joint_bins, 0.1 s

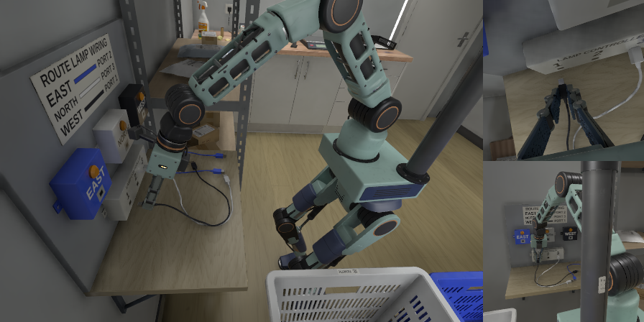R joints -11 39 2 87 -10 32 26, 679 131 947, 38 2 -93, -9 -99 -6, 15. Torso joints 354. Base. Camera 548 580 1426, -17 -76 -62, -98 16 7

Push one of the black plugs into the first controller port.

128 129 128 126 128 129 127 0 128 128 128 128
